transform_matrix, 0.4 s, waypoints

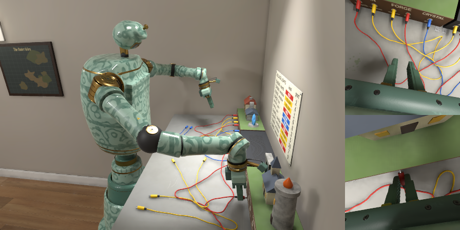R 601 -338 45, 12 0 -99, -1 -100 0, 11. L 469 328 168, 34 -1 -94, -2 -100 0, 21. Base. Camera 518 -1057 641, -20 91 -36, 98 20 -5
right matrix: 0.992 -0.009 0.122 0.601 -0.009 -1.000 -0.004 -0.338 0.122 0.003 -0.992 0.045; gripper: 0.011
left matrix: 0.941 -0.016 0.339 0.469 -0.014 -1.000 -0.007 0.328 0.339 0.002 -0.941 0.168; gripper: 0.021
base: 0.000 0.000 0.000

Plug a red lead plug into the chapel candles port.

right matrix: 0.992 -0.008 0.125 0.611 -0.008 -1.000 -0.006 -0.338 0.125 0.005 -0.992 0.045; gripper: 0.000
